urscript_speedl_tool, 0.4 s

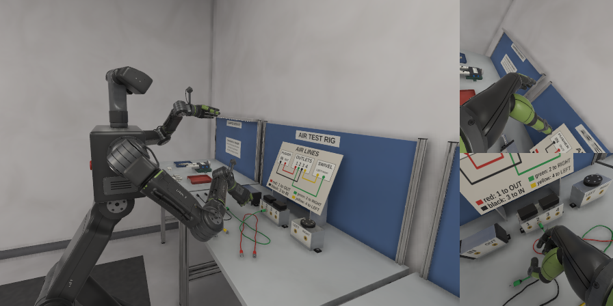R 73 440 1112, -2 70 71, 93 27 -24, 12, tips 17 28 106, 18 66 108, 6 43 74, -10 40 66, -22 39 60. L -68 20 1341, 98 18 11, 10 9 -99, 96, tips 15 12 123, 21 -106 124, 4 -106 125, -13 -107 122, -28 -104 102. Base. Camera 535, 1 18 98, 100 -4 0

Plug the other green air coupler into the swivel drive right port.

speedl(in_tool([-0.024, -0.071, 0.088, 0.23, -0.44, -0.91]), a=5) # right
rq_move(223) # right
set_thumb([0.000, 0.000, 0.000]) # right
set_index([0.000, 0.000, 0.000]) # right
set_middle([0.000, 0.000, 0.000]) # right
set_ring([0.000, 0.000, 0.000]) # right
set_little([0.000, 0.000, 0.000]) # right
speedl(in_tool([0.000, 0.000, 0.000, 0.00, 0.00, 0.00]), a=5) # left
rq_move(0) # left
set_thumb([0.000, 0.000, 0.000]) # left
set_index([0.000, 0.000, 0.000]) # left
set_middle([0.000, 0.000, 0.000]) # left
set_ring([0.000, 0.000, 0.000]) # left
set_little([0.000, 0.000, 0.000]) # left
set_base([0.000, 0.000, 0.000])
